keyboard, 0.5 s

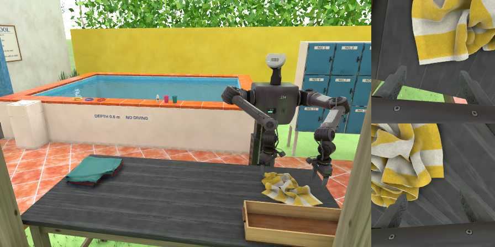R 469 740 1263, 7 100 6, -76 9 -64, 82. L 725 763 1180, 0 100 7, -7 -7 99, 82. Base. Camera 898, 0 34 94, 100 1 0

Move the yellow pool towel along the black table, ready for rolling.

R> d18 f53 s22 x8 L> a20 f30 s14 i1 q11 x8
